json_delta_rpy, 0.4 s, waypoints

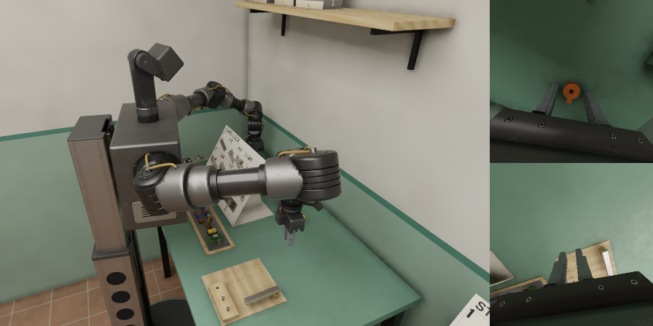R 447 -199 143, 0 1 -100, 5 -100 -1, 18. L 533 583 22, 0 0 -100, -44 90 0, 48. Base. Camera 120 -973 874, 20 86 -48, 97 -22 1

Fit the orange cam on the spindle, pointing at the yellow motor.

{"right": {"position": {"x": -0.2, "y": -0.3, "z": 0.0}}, "left": {"position": {"x": 0.2, "y": 0.1, "z": -6.5}, "rotation": {"roll": 0.0, "pitch": -0.1, "yaw": 0.0}}}
